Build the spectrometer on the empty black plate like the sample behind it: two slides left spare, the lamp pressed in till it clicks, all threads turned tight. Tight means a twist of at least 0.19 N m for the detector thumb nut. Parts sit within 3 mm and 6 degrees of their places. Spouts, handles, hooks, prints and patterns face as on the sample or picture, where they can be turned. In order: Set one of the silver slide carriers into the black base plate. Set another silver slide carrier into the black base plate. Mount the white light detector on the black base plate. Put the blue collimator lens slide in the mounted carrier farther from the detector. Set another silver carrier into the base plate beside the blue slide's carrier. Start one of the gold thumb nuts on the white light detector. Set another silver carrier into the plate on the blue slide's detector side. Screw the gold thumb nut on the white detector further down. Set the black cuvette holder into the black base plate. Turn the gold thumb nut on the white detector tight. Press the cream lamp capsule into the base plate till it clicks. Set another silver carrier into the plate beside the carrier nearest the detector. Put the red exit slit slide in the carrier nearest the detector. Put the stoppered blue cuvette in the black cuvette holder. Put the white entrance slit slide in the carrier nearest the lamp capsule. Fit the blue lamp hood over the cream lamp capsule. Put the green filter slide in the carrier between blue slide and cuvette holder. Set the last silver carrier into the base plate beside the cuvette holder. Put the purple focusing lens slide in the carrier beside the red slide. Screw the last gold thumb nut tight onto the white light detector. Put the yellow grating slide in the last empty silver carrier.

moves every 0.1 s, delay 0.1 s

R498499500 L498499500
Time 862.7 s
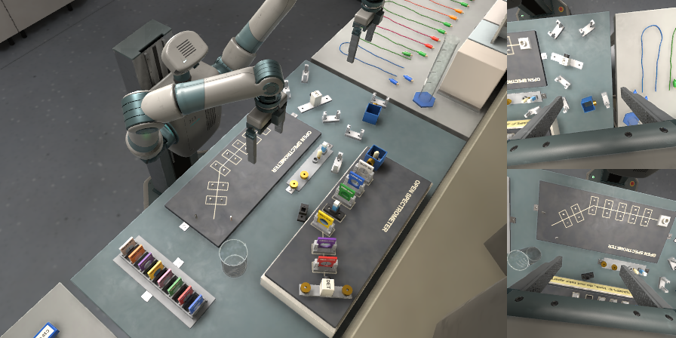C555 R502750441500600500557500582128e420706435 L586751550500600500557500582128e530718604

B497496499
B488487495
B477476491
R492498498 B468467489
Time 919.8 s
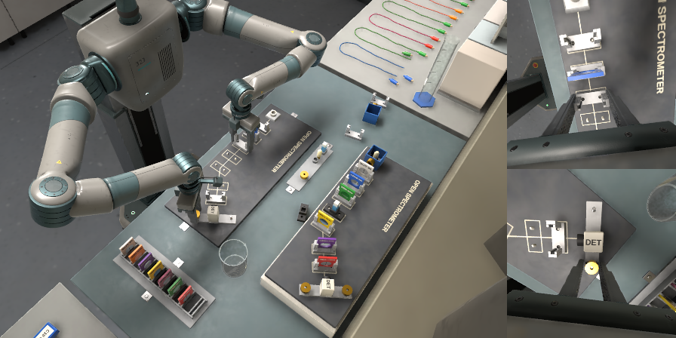C555 R446806413500600500485500401034e378710372 L482808487500600501578500438063e541746547

hold
hold
R500499501500488500500 L500501501
R500499501500473500500e501498500 L500502501
R500499501500456500500
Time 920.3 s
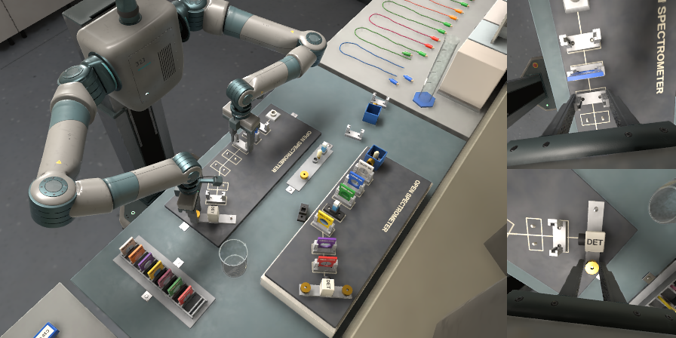C555 R446806413500600500489500401034e378710372 L482808487500600501578500438063e541746547

R500499501500443500500 L499501501500500500511
R499499501500436500500e502498501
R499499501500432500500
R499499501500431500500 L500500501
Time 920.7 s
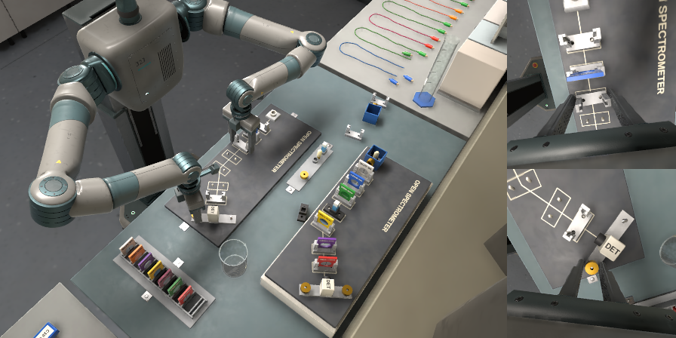C555 R446806413500600500548500412034e378710372 L482809487500600501578500438074e541747547

R500499502500431500500e504499501
R500499501500432501500
R500499501500431501500 L499498502
R499499501500431501500e502500500 L499494502
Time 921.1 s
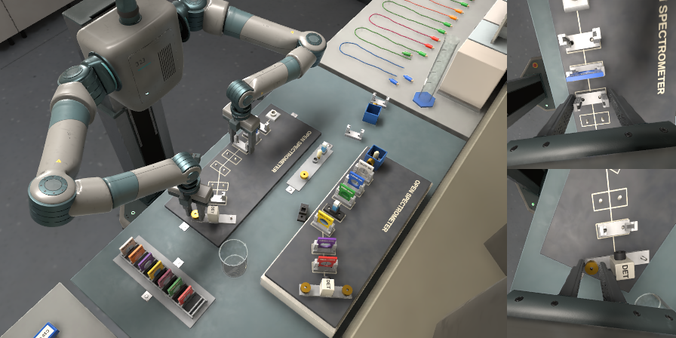C555 R446806413500600500597500475034e378709372 L482809487500600501578500438074e541746547

R499499501501431500500 L499486501
R499499501501432500500e502497501 L500471500
R499499501500432500500 L501458499499502500500
R500499501500431500500 L505452493500508500500
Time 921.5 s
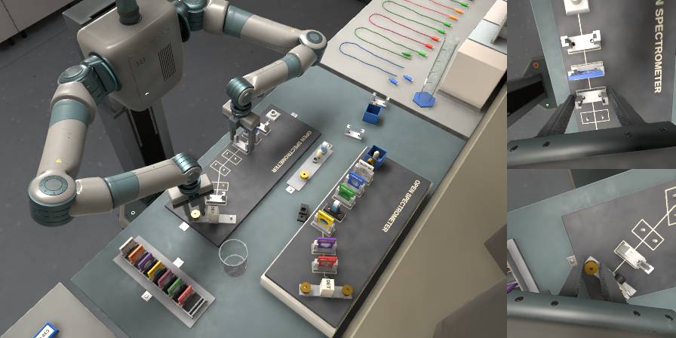C555 R446806413500600501584500554034e378709372 L482805487500600501578500438074e541744547

R500499501500431500500e504499501 L511456486500514500500
R500499501500431500500 L519469474500518500500
R499499501500433500500 L526483465500519500500
R499499501500442500500e503498501 L531493459500520500500
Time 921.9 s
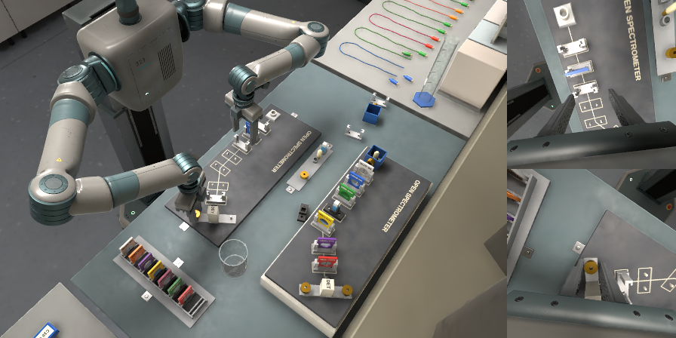C555 R446806413500600501518499598034e378708372 L486790482500600500569500428074e542733544

R499499501500456500500 L533498457500520500505
R500499501500484500500 L534499456499520500500
R500499502500512500486 L535500455499520499500
R500499501499539500500 L535500455499521499500
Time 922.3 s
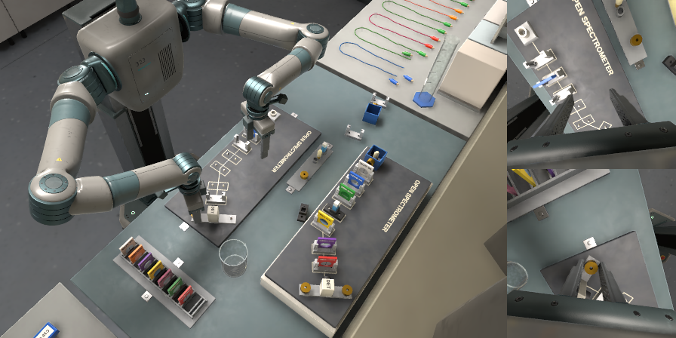C555 R446806413500600500464499593034e378708372 L497788467499600501550501414079e540732539

R500499501499556500500e502501500 L535500454499521499500
R499499502500565500500 L534499455499520499500
R499499502500568500500e503500501 L534499455499520499500
R499499502499568500492 L535501455499520499500
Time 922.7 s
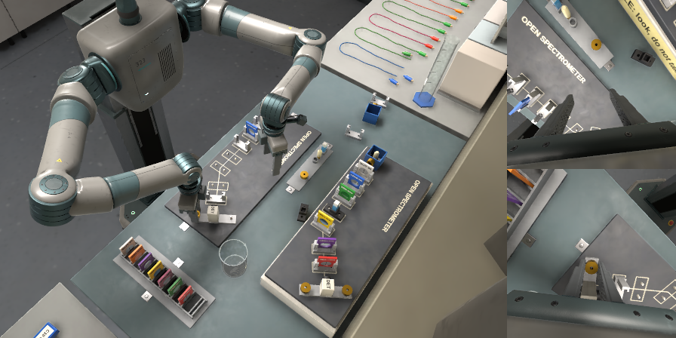C555 R446806413500600500519500598026e378708372 L509788451499600501527501404079e537731530

R499499502499569500500 L535504455499521499500
R500499502500569500500e502502500 L535514455499521499500
R500499502500569500500 L534524456498520499500
R500499502500569500500 L532533459498520499500
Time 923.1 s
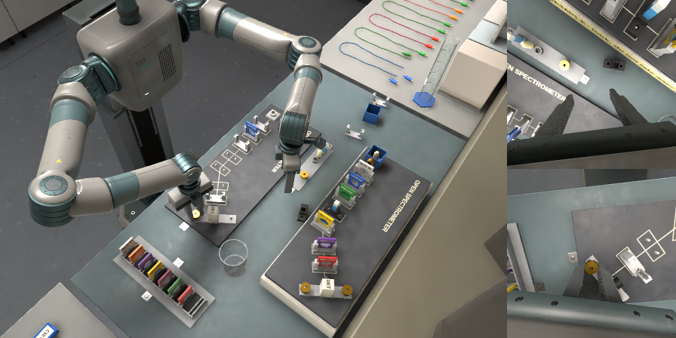C555 R446806413500600500585500553026e378709372 L521790435499600501503501400079e532730519

R500499502500567500500e501502500 L529536464499520499500
R500499502500559500500 L521529474499517499500
R500499502499547500500 L513519485499514499500
R500499502499529500500 L506509494
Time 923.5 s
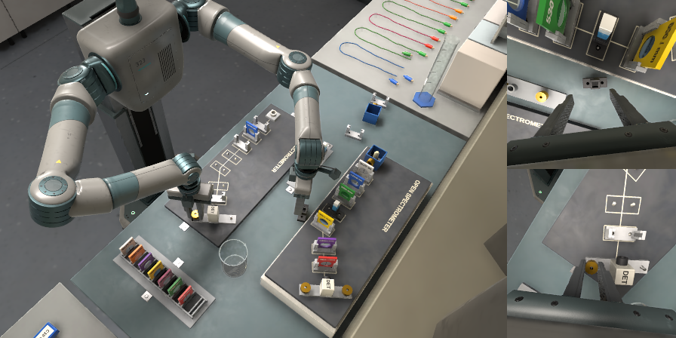C555 R446806413500600501597500477026e378709372 L531801422499600501480501402079e523734507

R500499502500514500500 L503504499
L501501501499501499500
hold
hold
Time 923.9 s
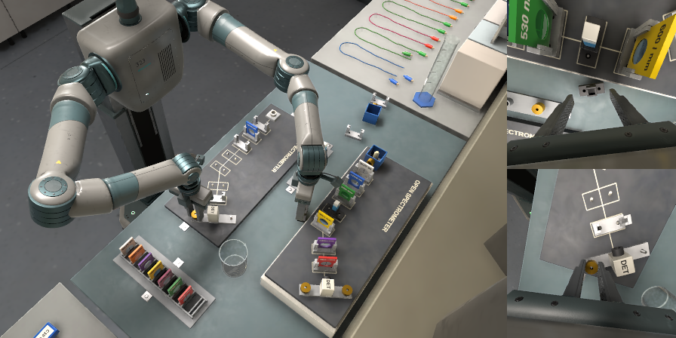C555 R446806413500600500588500453026e378709372 L533803420499600501473500404079e522736505

R500499502499513500500 L499503501
R500499502499527500500e503499500 L499507501
R500499502499544500500 L499513501499499499500
R500499502499557500500 L499516501
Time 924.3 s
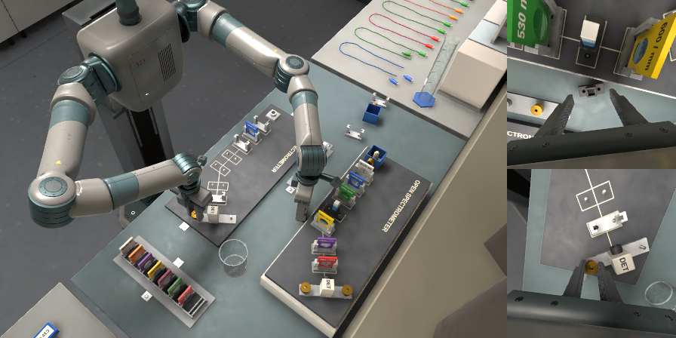C555 R446806413500600500581500442026e378710372 L532805420500600500473500404079e522736505

R500499502499565500500e502501500 L499517502
R500499502499566500500 L499515502e496507495
R500499502499558500500 L500511502
R500499502499547500500 L500507502
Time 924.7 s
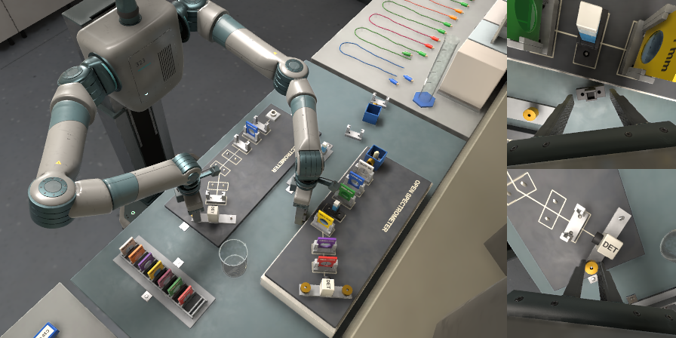C555 R446806413500600501524501403026e378710372 L532811420501600500474500404079e521739505

R500499502499529500500
R500499502499514500500
hold
hold
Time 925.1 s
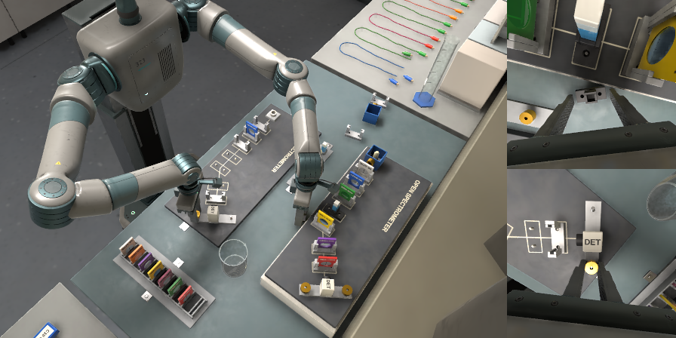C555 R446806413500600501482501402026e377710372 L532813420501600500474500404079e521740505

hold
hold
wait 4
R500499502499512500500 L499498502500500500480
R500499502499526500500
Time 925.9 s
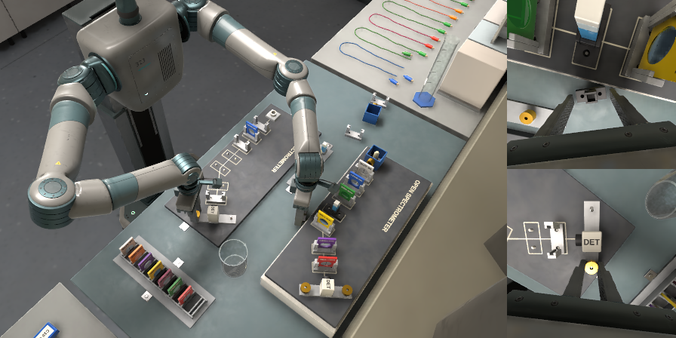C555 R446806413500600500480501402026e377710372 L532813420501600500474500404074e521740505

R500499502499544500500e505501501
R500499502499556500500
R500499502499564501500e504500500 L500499502500500500494
R500499502499567501500
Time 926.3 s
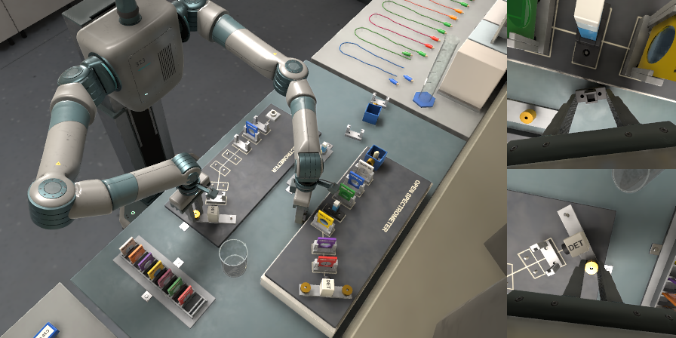C555 R446806413501600500433501426026e377711372 L532812420501600500474500404063e521740505

R500499502499568501500e504500500
R499499502500568501500 L499498502
R499499502500568501500e505501501 L499493502
R499499502500566501500 L499485502
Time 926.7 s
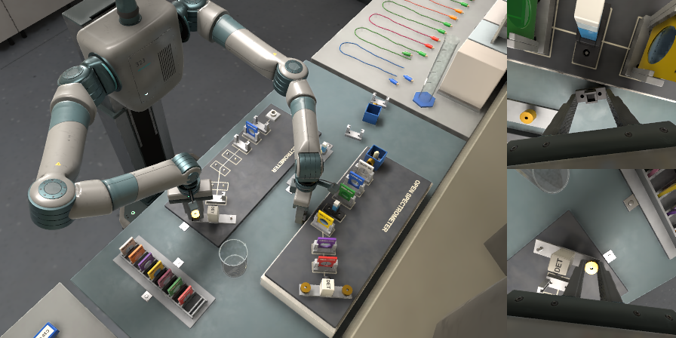C555 R446806413501600500400501497026e377711372 L532812420501600500474500404063e521740505

R499499502500558501500 L499471502500499500500
R499499502500544501500 L498461503500497500500
R499499502500517501500e504499501 L491463509500491500500
R499499502500488501510 L483473518500485500500
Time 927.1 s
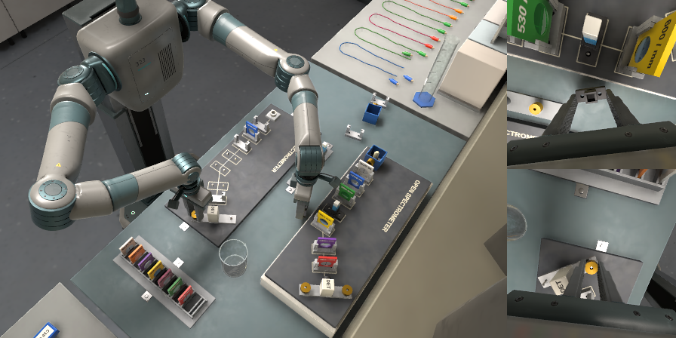C555 R446806413500600500418500557026e377712371 L532803420501600500476500403063e522736506

R499499502500461501508 L472486528500481500500e517496523
R500499502500444501500 L463493536500479501500
R500499501500435500500e504499501 L456498541500478501500
R500499501500432500500 L453500543501477501500
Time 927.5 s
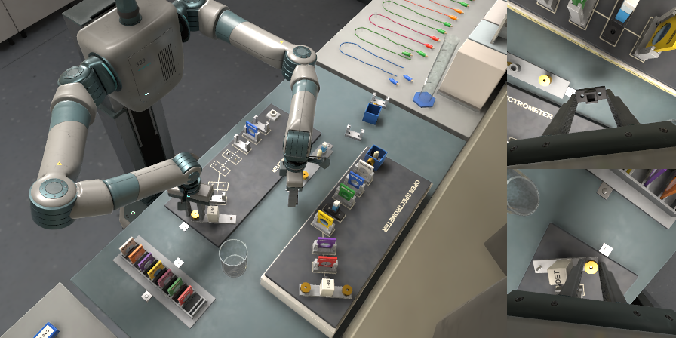C555 R446806413500600500401500515034e378711372 L522798429502600499498499400063e528733513

R500499501500431500500 L453500544501477501500
R500499501500431500500e501499500 L453500544501477502500
R500499501500431500500 L453500544501478502500
R500499501500431500500e502497501 L453499544501478501500
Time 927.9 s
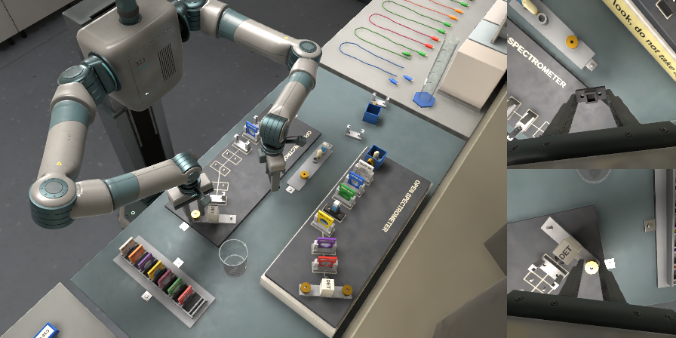C555 R446806413500600500421500438034e378711372 L506798443501600499525499403063e533736523

R500499501500431500500 L452499544501478501500
R500499501500432500500 L452500544501477501500
R500499501500432500500e501498500 L453500544501477501500
R499499501500431500500 L453502543501477501500
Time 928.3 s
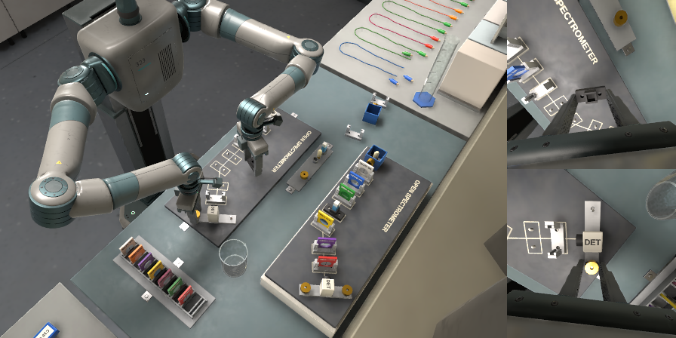C555 R446806413500600500491500400034e378710372 L490798458501600500550499413063e535739528

R500499502500431500500 L455508541501478501500
R500499502500433500500e504499501 L460515537501478501500
R500499502500441501500 L470517528501481501500
R500499501500453500500 L481515518500484501500
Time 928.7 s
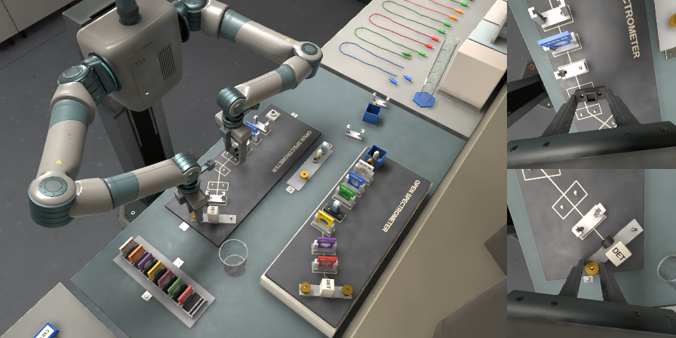C555 R446806413501600500566500425034e378710372 L475801471501600500571500430063e535743529

R500499501500471500500 L490509510500490500500
R500499501500486500500
hold
hold
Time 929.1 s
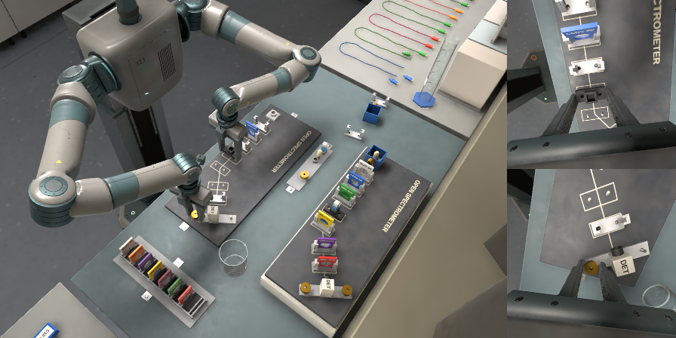C555 R446806413500600500587500451034e378710372 L472804474501600501579500438063e534747529

hold
R499499501500488500500 L500501500
R499499501500473500500e502498501 L500503500
R499499501500456500500 L500505500
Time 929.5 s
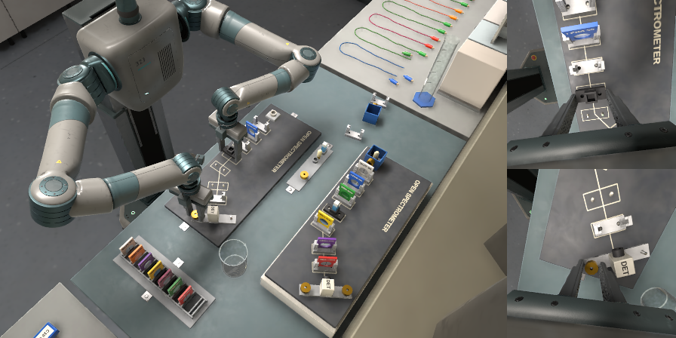C555 R446806413500600500591500458034e378710372 L472805474501600501579500438063e534747529

R500498502500443500500 L500505501
R500498502500435500500e503498501 L500505501
R500499502500434500500 L500504501e501500502
R500499501500442500500 L500504501
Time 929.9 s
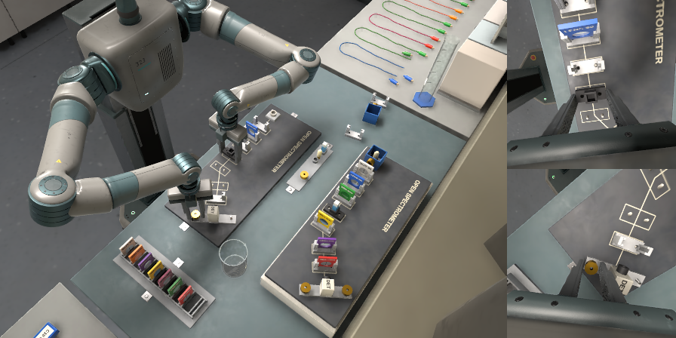C555 R446806413501600500597499524034e378709372 L472807474501600501579500438063e534749529

R499499501500453501500 L500503501
R499499501500471501500
R500499501500486500500 L499501502
hold
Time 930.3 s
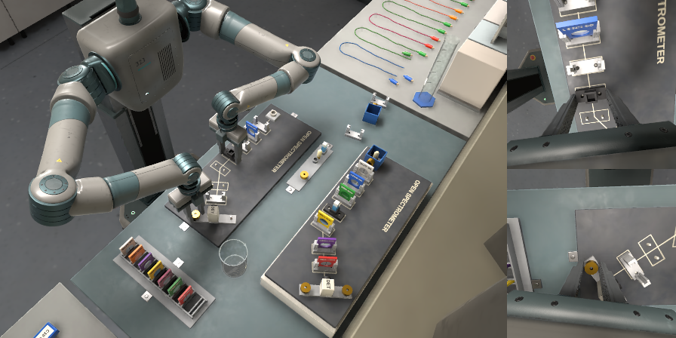C555 R446806413500600501573500568034e378709372 L472808474501600501579500438063e534749529

hold
L500499501
hold
R499499502500493500500 L500500501
R499499502500482500500 L500502501
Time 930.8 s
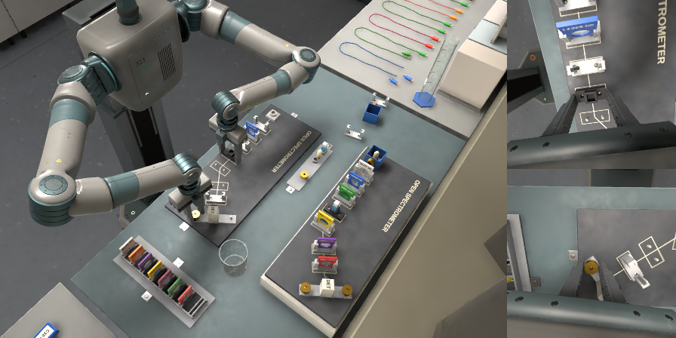C555 R446806413500600501571499570034e378709372 L472808474501600501579500438063e534749529

R499499502500466500500e503498501
R500499501500451500500 L500502502
R500498501500440500500 L500501502500500500511
R500498501500435500500e504499501
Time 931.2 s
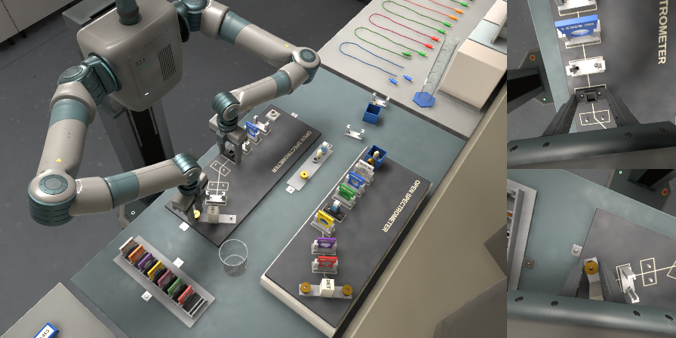C555 R446806413500600501536499593034e378708372 L472809474501600501579500438063e534749530

R500499501499439500500
R500499501499448500500
hold
R500499502500498500500
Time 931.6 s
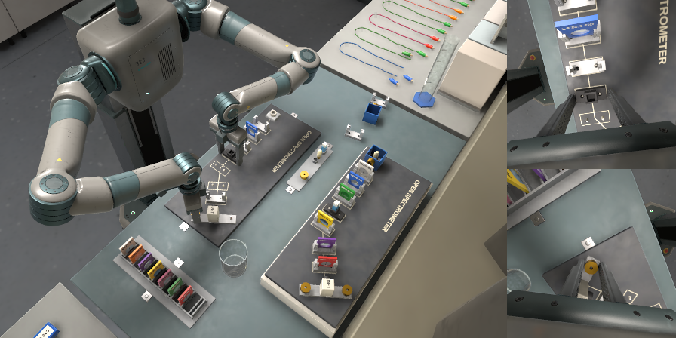C555 R446806413500600500469500595034e379708372 L472809474501600501579500438074e534749530

R500499502500527500486e501498500 L499496501
R499499501500549500500 L500491501
R499499501500561500500 L503479501
R499499502500567500500e501502500 L510463502
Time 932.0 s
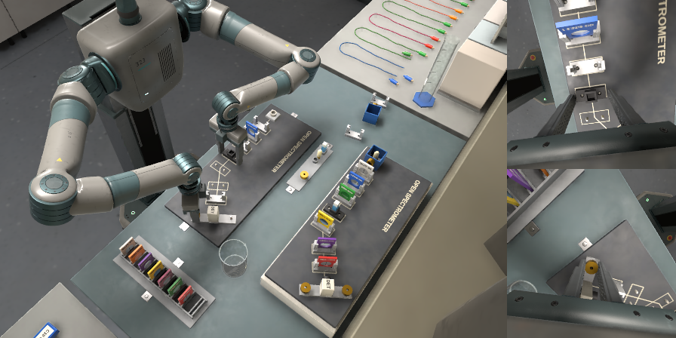C555 R446806413500600500500500600026e379708372 L472808474501600501579500438074e534749530

R499499502500568500500 L520452502
R500499502500569500492 L531449503e516449521
R500499502500569500500 L540457503e516453528
R500499502499569500500 L546470502e515467533
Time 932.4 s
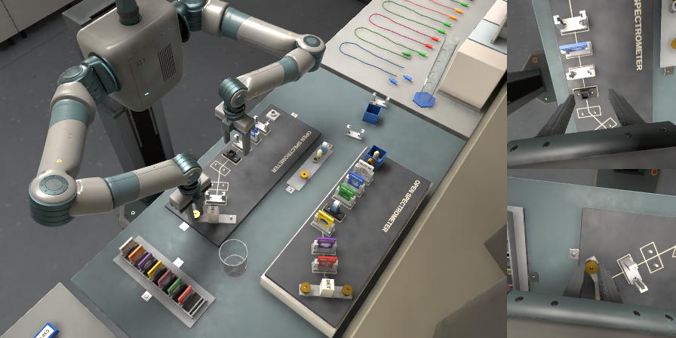C555 R446806413500600501573500569026e378709372 L480792474501600501579500438074e537738532

R500499502499569500500 L549484503e511486532
R500499502499569500500 L551493502e510495532
R499499502499569500500 L551497503500500500460
R499499502499569500500e501500500 L551499503499500500460
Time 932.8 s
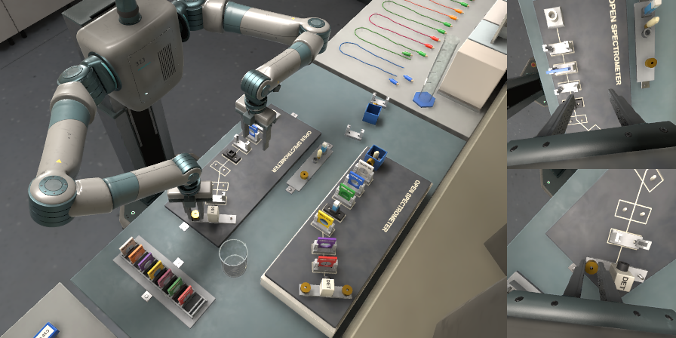C555 R446806413500600501600500493026e378709372 L497787474500600501579501438074e542729543

R499499502499569500500 L551499503499500500463
R500499502499569500500 L550500503
R500499502499569500500e503501500 L550500503
R500499502499569500500 L550500502
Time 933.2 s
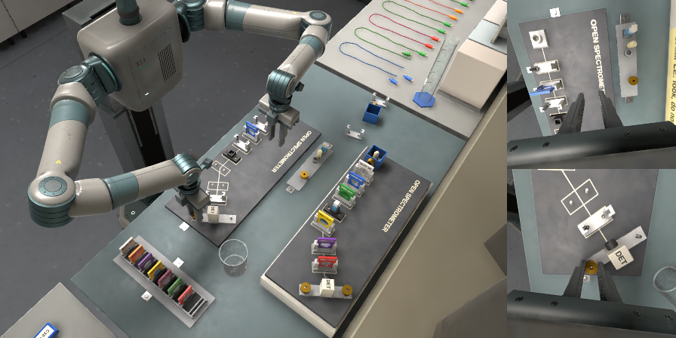C555 R446806413500600501563500422026e377710372 L514787475499600500578501438031e544729553

R500499502499569500500 L550499502
R500499502499569500500e504502500 L550499503
R500499502499569500500 L550501503
R500499502499569501500e505500500 L551506503
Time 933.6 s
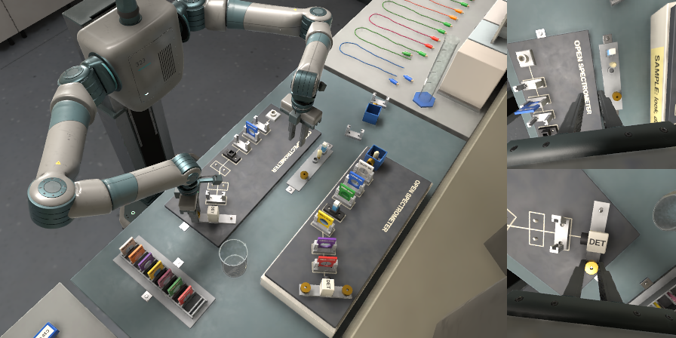C555 R446806413501600501486501401026e377711372 L532787475499600500578501438031e545729558

R500499502499569501500 L547514503
R499499502499569501500e504500500 L542522502
R499499502499563501500 L532524502
R499499502499553501500 L521520502
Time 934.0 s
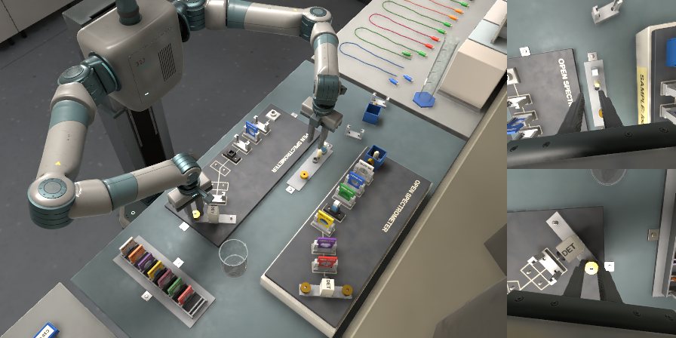C555 R446806413501600500418501443026e377711372 L548792476499600501578501438031e545731561

R499499502500538501500 L510513502
R499499502500521501500
hold
hold
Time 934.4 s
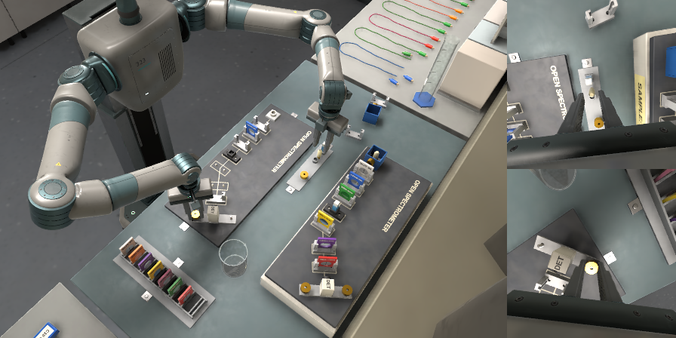C555 R446806413501600500402501480026e377712371 L552797476500600500579501438031e545734561

R500499502500502501500
hold
hold
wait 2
R499499502500509500500e503496501 L499503500
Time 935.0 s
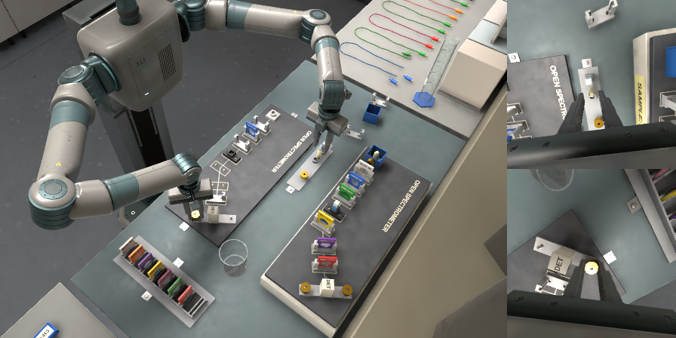C555 R446806413500600500402500482026e377712371 L552797476500600500578500438031e545734561

R499499502500519500500 L499508500
R499499502500532500500 L499514500
R499499502500541500500 L499517501
R500499502500547500500 L499518501e499507498
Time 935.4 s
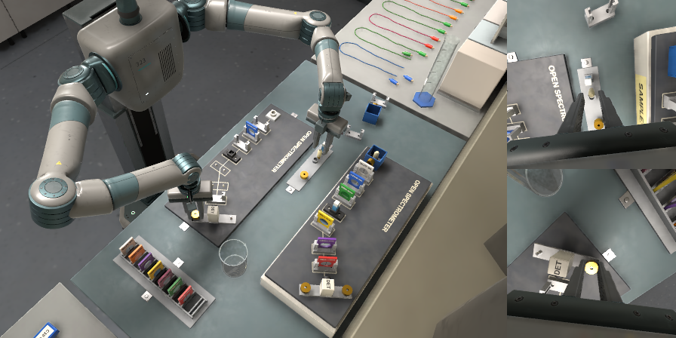C555 R446806413500600500400500499026e377711372 L552799476500600500579500438031e545735561

R500499502500548500500 L500517501
R500499501500544500500 L500512501
R499499500500536500490e503499501 L500508501
R499499500500523500490
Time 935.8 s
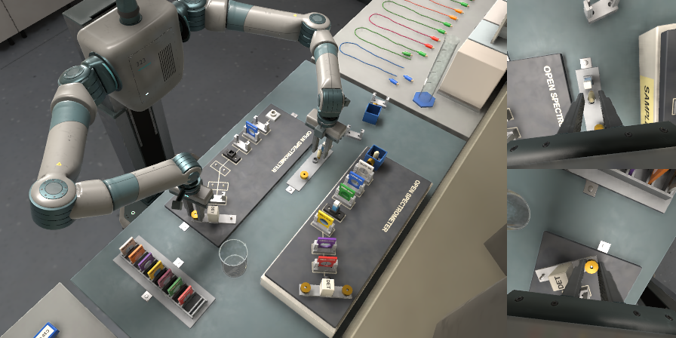C555 R446806413500600500412500548028e377712371 L552805476500600500579500438031e544737561

R499499501500512500490 L499501501
hold
hold
hold
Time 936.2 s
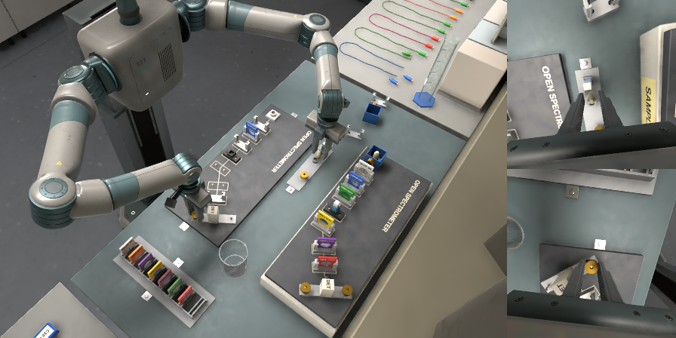C555 R446806413500600500423500564027e377711372 L552806476500600500579500438031e544738561

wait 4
L498499500
hold
hold
hold
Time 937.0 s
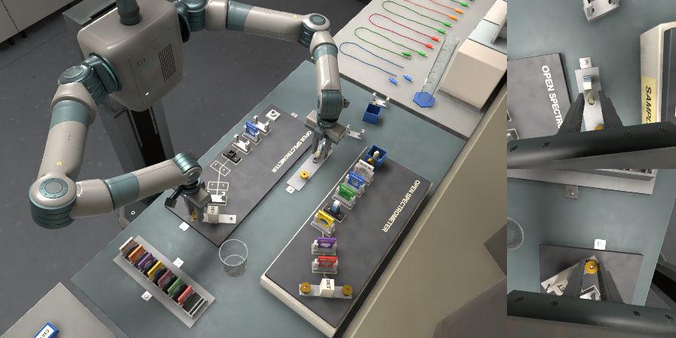C555 R446806413500600500424500565027e377711372 L552806476500600500579500438031e544738561

R498499501500488501510 L499499501499500500479
R498499501500474501507
R499499501500456500500
R500499501500443500500e502498500 L500499501500500500500
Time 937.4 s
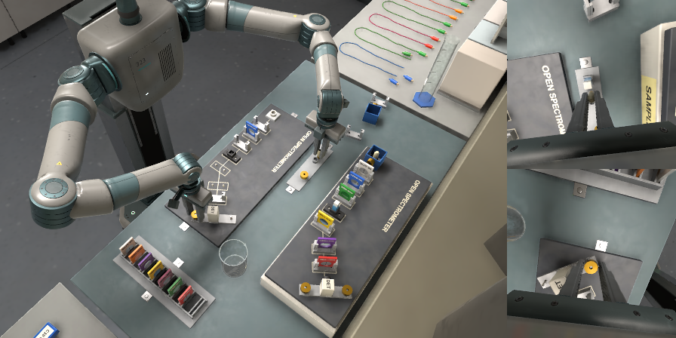C555 R446806413500600500413500550034e378711372 L551806476500600499579500438014e544738561

R500499500500435500500
R500499501500432500500 L499499500500500500496
R499499501500431500500e501498500
R499499501500431500500 L499498501
